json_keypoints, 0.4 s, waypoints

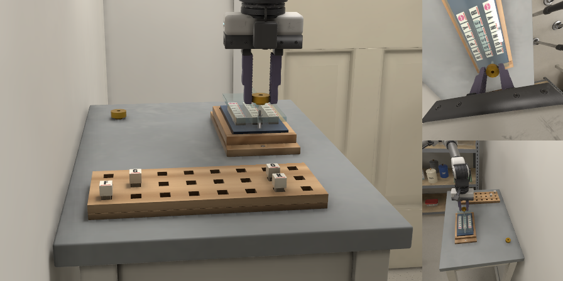R 544 -254 942, 0 0 -100, -90 43 0, 27. Base. Camera 1052 552 1168, -44 -84 -30, -88 47 0
{"arm": {"points": [543.7, -253.3, 1061.9, 565.2, -264.1, 942.0, 522.8, -243.6, 941.8]}, "base": [0.0, 0.0, 0.000]}

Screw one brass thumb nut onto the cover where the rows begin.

{"arm": {"points": [543.3, -252.9, 1058.0, 552.4, -258.0, 938.1, 534.4, -249.3, 938.0]}, "base": [0.1, 0.0, 0.000]}
